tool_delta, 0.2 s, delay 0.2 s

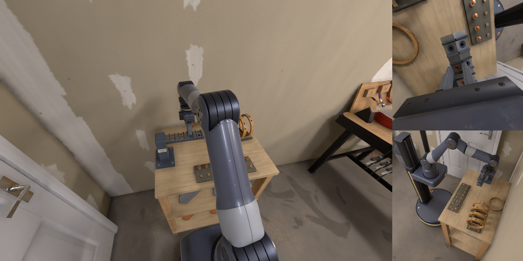R -36 535 570, 4 98 -21, 19 -21 -96, 23. Base. Head -10 43. Camera 711, 0 68 73, 100 0 0

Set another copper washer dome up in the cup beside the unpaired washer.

R503502488500500501495 B500500500
